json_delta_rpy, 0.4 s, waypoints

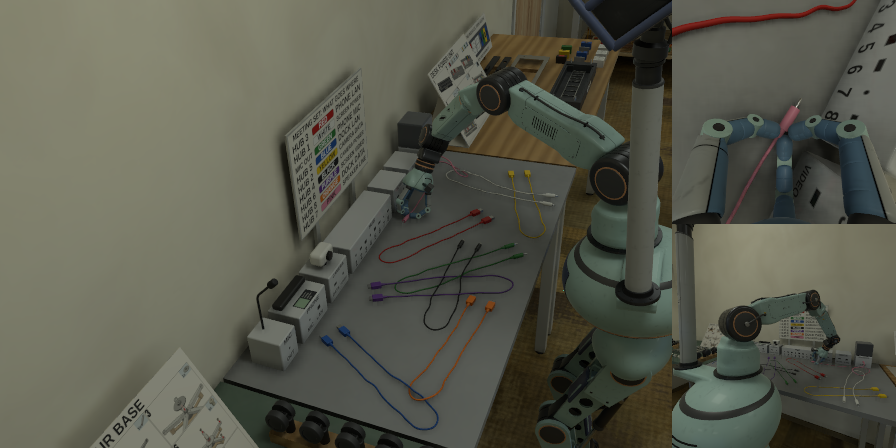R 587 -178 806, 21 47 -86, 97 4 25, 8, tips 0 -13 133, 11 8 131, -8 5 132. Base. Camera -65 1486 1977, 40 -73 -55, -90 -42 -9

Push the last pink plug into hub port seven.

{"arm": {"position": {"x": 0.2, "y": 0.5, "z": 24.8}, "grip": 0.00, "thumb": {"thumb_x": 0.0, "thumb_y": 5.5, "thumb_z": -2.6}, "index": {"index_x": -5.3, "index_y": -4.9, "index_z": -2.1}, "middle": {"middle_x": 5.6, "middle_y": -3.8, "middle_z": -3.3}}, "base": {"forward": 0.2, "left": 0.0, "turn_left": 0.0}}
